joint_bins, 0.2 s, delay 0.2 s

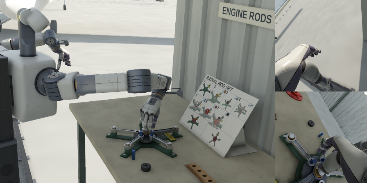R joints 105 51 -119 87 -70 111 12, 463 -378 94, -5 2 -100, -94 -34 4, 27, tips 15 26 124, 24 67 125, 6 68 125, -10 40 66, -22 39 57. L joints 99 90 -85 120 -113 80 -124, 471 451 201, 0 0 -100, -91 -42 0, 96, tips 15 12 123, 21 -106 124, 4 -106 125, -13 -107 122, -28 -104 102. Torso joints 683. Base. Camera -609 -1533 796, 61 72 -32, 77 -64 3

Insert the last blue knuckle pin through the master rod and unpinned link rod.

141 155 120 161 116 130 127 74 128 128 128 128 128 128 128 128 128 128 128 128 128 128 129 128 128 128 128 128 127 128 255 128 128 128 128 128 128 128 128 128 128 128 128 128 128 128 129 128 128 128
